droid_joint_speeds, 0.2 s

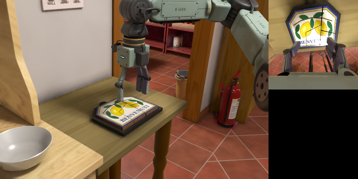R joints 53 108 -79 122 -69 90 73, 611 75 90, 0 0 -100, -5 -100 0, 82. Torso joints 589. Base. Camera 152 592 409, 60 -69 -41, -74 -67 4

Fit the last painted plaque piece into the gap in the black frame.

[0.02, 0.18, 0.33, -0.21, 0.31, 0.24, -0.09, 0.02, 0.000, 0.000, 0.000, 0.00]
